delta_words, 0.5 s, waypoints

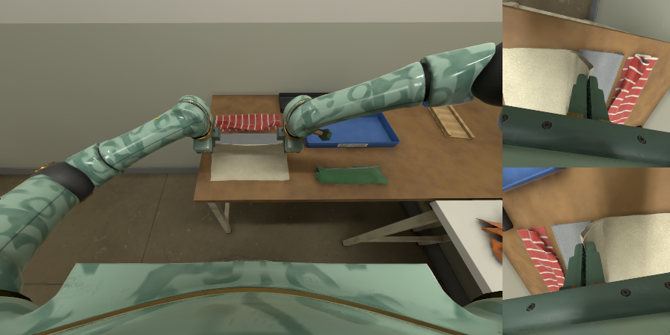R 124 455 388, 2 91 41, 1 41 -91, 3. L -139 456 386, -1 92 40, 0 -40 92, 2. Base. Head 0 58. Camera 546, 0 85 53, 100 0 0

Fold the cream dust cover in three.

R left 1 down 8 near 30 tipaway 5 open 1 L left 1 down 8 near 29 tipaway 4 close 2 B500500500 E500500
